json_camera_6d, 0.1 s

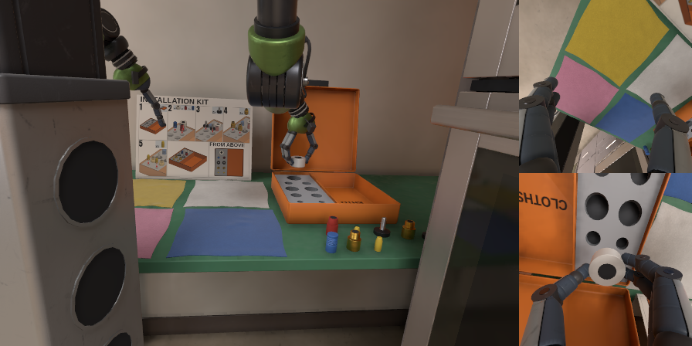R 126 -44 974, -5 96 28, -93 6 -36, 40, tips 0 -28 145, 12 30 146, -12 29 146. L -341 -138 822, -5 96 28, 82 -11 55, 126, tips 0 75 145, 12 -74 147, -12 -74 147. Base. Camera 343, 5 -96 -27
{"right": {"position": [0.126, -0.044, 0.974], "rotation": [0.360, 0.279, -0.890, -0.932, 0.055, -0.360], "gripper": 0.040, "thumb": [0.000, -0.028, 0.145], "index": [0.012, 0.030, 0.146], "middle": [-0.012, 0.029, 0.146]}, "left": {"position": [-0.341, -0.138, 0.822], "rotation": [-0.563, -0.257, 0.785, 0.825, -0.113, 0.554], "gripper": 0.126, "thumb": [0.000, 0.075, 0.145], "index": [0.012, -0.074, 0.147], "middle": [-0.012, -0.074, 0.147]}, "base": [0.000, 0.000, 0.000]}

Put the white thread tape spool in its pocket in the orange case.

{"right": {"position": [0.125, -0.045, 1.006], "rotation": [0.408, 0.275, -0.870, -0.911, 0.069, -0.406], "gripper": 0.025, "thumb": [0.000, -0.015, 0.142], "index": [0.012, 0.018, 0.144], "middle": [-0.012, 0.019, 0.144]}, "left": {"position": [-0.341, -0.138, 0.822], "rotation": [-0.563, -0.257, 0.785, 0.825, -0.113, 0.554], "gripper": 0.126, "thumb": [0.000, 0.075, 0.145], "index": [0.012, -0.074, 0.147], "middle": [-0.012, -0.074, 0.147]}, "base": [0.000, 0.000, 0.000]}
